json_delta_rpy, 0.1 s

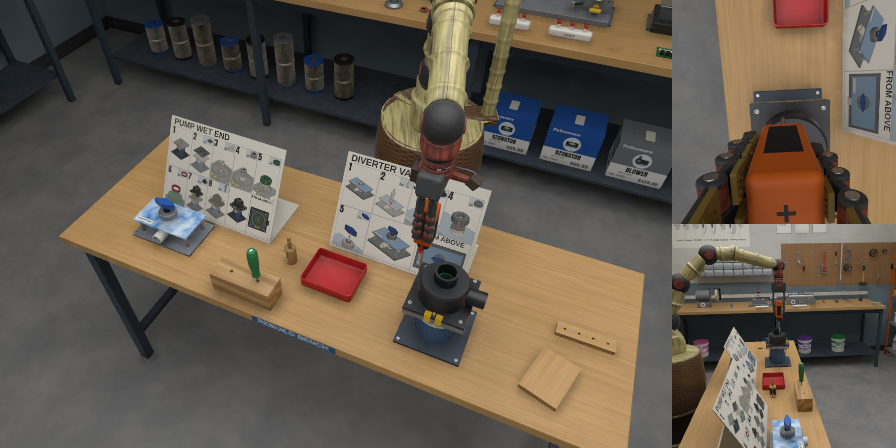R 693 -90 392, -1 0 -100, -92 39 1, 41. Base. Camera 1516 -243 1259, -69 -4 -72, -4 100 -2

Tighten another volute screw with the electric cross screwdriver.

{"arm": {"position": {"x": 11.0, "y": -5.7, "z": -11.8}, "grip": 0.22}}
